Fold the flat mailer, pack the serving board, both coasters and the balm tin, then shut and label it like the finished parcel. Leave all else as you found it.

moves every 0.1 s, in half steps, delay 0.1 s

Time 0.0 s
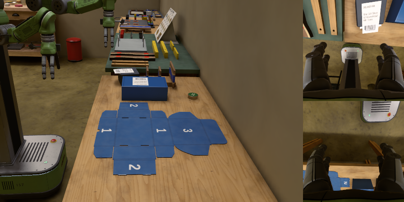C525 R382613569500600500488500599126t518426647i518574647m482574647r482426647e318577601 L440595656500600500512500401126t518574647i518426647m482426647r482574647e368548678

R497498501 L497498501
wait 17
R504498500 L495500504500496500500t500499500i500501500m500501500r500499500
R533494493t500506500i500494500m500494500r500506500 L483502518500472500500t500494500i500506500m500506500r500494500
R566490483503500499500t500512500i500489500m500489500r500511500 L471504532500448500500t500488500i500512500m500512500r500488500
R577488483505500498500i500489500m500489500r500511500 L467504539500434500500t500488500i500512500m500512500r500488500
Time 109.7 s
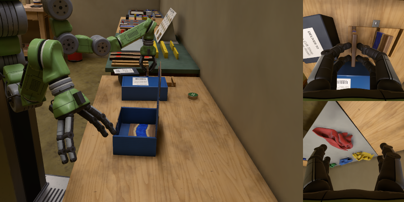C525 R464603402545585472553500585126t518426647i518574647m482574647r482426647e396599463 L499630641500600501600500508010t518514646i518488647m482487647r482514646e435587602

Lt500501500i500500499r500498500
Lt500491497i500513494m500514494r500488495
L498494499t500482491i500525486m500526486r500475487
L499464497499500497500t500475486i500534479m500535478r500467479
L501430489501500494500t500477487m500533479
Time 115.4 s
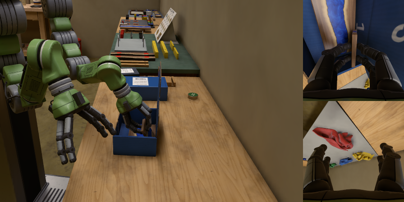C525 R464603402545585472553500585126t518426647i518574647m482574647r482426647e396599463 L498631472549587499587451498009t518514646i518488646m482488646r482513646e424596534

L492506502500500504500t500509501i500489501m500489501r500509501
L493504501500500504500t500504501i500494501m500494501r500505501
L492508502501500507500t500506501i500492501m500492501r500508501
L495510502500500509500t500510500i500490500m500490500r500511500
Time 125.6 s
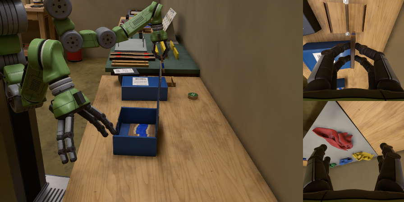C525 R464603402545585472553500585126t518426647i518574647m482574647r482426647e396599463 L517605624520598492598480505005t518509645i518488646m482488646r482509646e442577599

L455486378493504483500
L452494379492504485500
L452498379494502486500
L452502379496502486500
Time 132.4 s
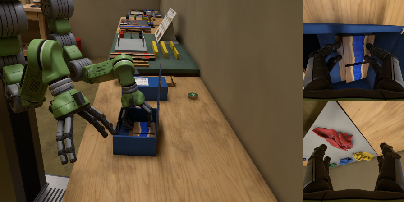C525 R464603402545585472553500585126t518426647i518574647m482574647r482426647e396599463 L493642500526596500596474498061t518538647i518460646m482460647r482538647e422603550

hold
Lm500501500
L499492502
L499456502
L499416502498500495500
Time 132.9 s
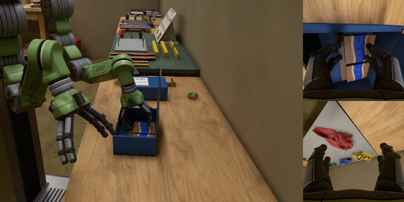C525 R464603402545585472553500585126t518426647i518574647m482574647r482426647e396599463 L493641500526596500596474498060t518538647i518462647m482462647r482538647e422603550

L496400503499500481500
L492412507499500472500t500503500i500497500m500498500r500503500
L490438515500496475500t500505500i500495500m500495500r500505500
L491460525501492482500
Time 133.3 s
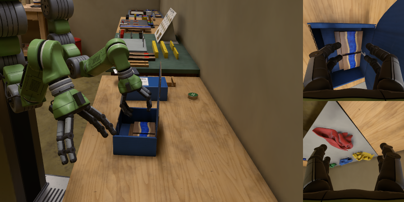C525 R464603402545585472553500585126t518426647i518574647m482574647r482426647e396599463 L493624500537593499593463498060t518538647i518462647m482462647r482538647e421600550

L488474543499484488500
L487480566497476489500
L493488594494466490500
L502494615492458489500
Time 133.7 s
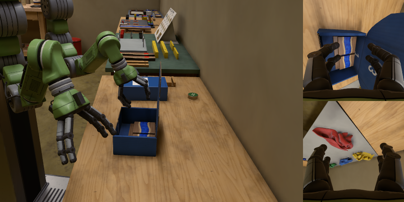C525 R464603401545585472553500585126t518426647i518574647m482574647r482426647e396599463 L491617506546589502589454506069t518542647i518457647m482457647r482542647e415601555

L522500623491454488500
L542506620488452489500
L561516610487450491500
L576522600485450490500
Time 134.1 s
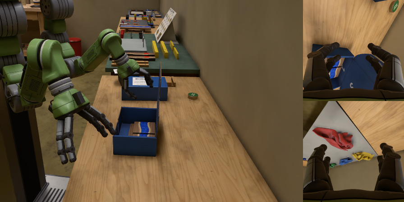C525 R464603402545585472553500585126t518426647i518574647m482574647r482426647e396599463 L493616529552585510579448534069t518542647i518457647m482457647r482543647e411606564

L587524592482450488500
L592526586480448487500
L596526579478448486500
L600528576477448488500
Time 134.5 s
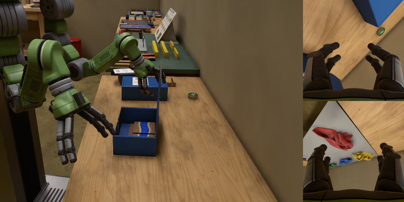C525 R465603402545585472553500585126t518426647i518574647m482574647r482426647e396599463 L510621550553583518557450565069t518542647i518457647m482457647r482543647e418608566

L601528575474446488500
L602528573473446488500
L603528574470444488500
L602526576469444490500
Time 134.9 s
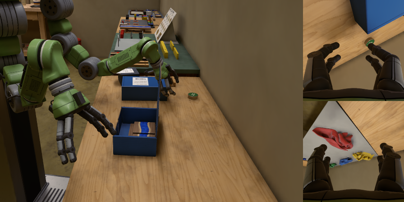C525 R464603402545585472553500585126t518426647i518574647m482574647r482426647e396599463 L533628567551583524519462591069t518542647i518457647m482457647r482543647e432606568

L600524576466442491500
L596522579465442493500
L590520578465444493500
L579516572469448495500
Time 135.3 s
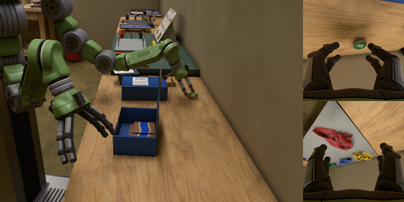C525 R464603402545585472553500585126t518426647i518574647m482574647r482426647e396599463 L554633583544586525478484596069t518543647i518457647m482457647r482543647e451597573

L550510550480466496500
L522502526488482496500
L505502507
hold
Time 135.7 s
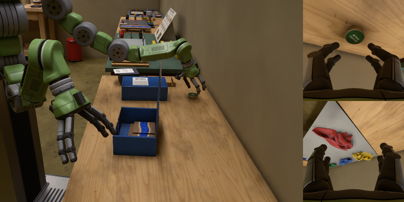C525 R465603402545585472553500585126t518426647i518574647m482574647r482426647e396599463 L565636594540589522453499588069t518543647i518457647m482457647r482543647e463586578

hold
L497498501
L497502501
L499514502
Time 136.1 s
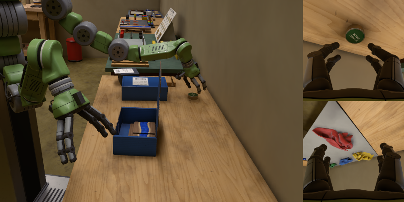C525 R464603402545585472553500585126t518426647i518574647m482574647r482426647e396599463 L566636594541589522452500588069t518543647i518457647m482457647r482543647e463585578

L499530502
L496538503
L496536503t500497500i500503500m500503500r500497500
L497524501t500491500i500508500m500508500r500492500
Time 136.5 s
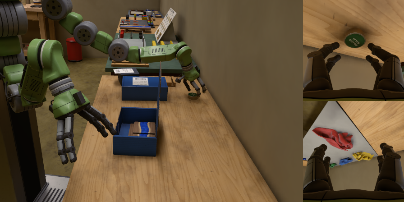C525 R464603402545585472553500585126t518426647i518574647m482574647r482426647e396599463 L566642594541589522452500588069t518543647i518457647m482457647r482543647e463586578

L499510502t500488500i500512500m500512500r500488500
Lt500488500i500512500m500512500r500488500
L497502501t500501500i500512500m500512500r500488500
Li500499500m500512500r500488500
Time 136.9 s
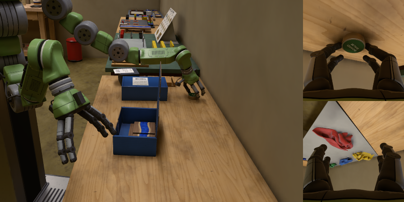C525 R464603402545585472553500585126t518426647i518574647m482574647r482426647e396599463 L566645594541589522452500588052t518533647i518465647m482467647r482533647e463586579

L496504500t500495499i500505499m500503499r500496499
Lt500486497i500510497m500507497r500492497
Lt500482497i500520495m500513495r500487495
Lt500484496i500523494m500514495r500486495
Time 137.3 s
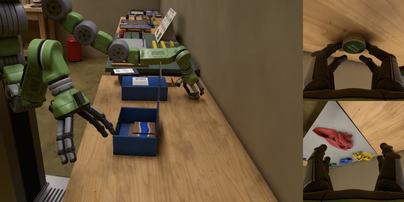C525 R464603402545585472553500585126t518426647i518574647m482574647r482426647e396599463 L566646594541589522452500588051t518533647i518466647m482476646r482523646e463586579

Lt500484496i500525493m500512496r500488496
Lm500506498r500494498
Li500524494m500502500
hold
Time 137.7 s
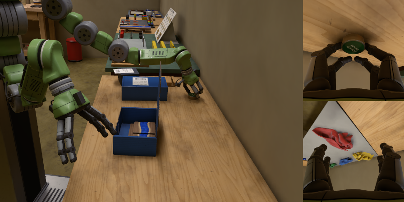C525 R464603402545585472553500585126t518426647i518574647m482574647r482426647e396599463 L566646594541589522452500588049t518531646i518467646m482490641r482509641e463586579

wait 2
L495474497
L491452495501502498500
L480448487501508498500
L464456478501512498500
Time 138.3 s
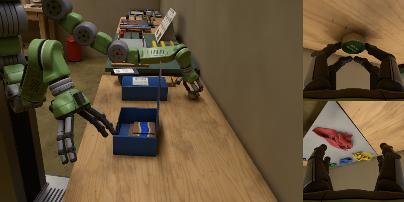C525 R465603402545585472553500585126t518426647i518574647m482574647r482426647e396599463 L565641594542588522453500588049t518531646i518467646m482490641r482508641e462587578

L446452466501520498500
L429442455499526497500
L419438447499530497500
L418436446501532498500
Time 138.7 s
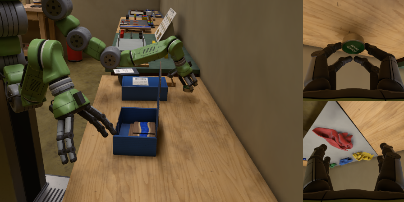C525 R464603402545585472553500585126t518426647i518574647m482574647r482426647e396599463 L555631587546587517465500594049t518531646i518467646m482490641r482508641e452596577

L420438446501532498500
L422438447501530498500
L421438448501530498500
L421438448499532497500
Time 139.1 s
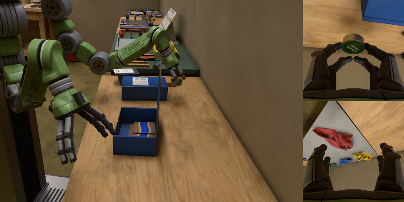C525 R464603402545585472553500585126t518426647i518574647m482574647r482426647e396599463 L539618575551586507487500599049t518531646i518467646m482490641r482508641e440602575

L419438447499532497500
L425442450501530498500
L452462467500518500500
hold
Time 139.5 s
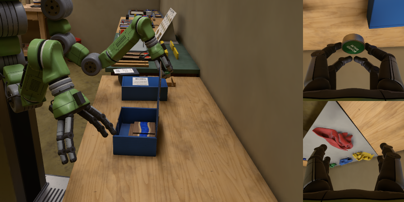C525 R464603402545585472553500585126t518426647i518574647m482574647r482426647e396599463 L524607565553585497506500600049t518531646i518467646m482490641r482508641e431603573

L498498499499502502500
hold
hold
hold
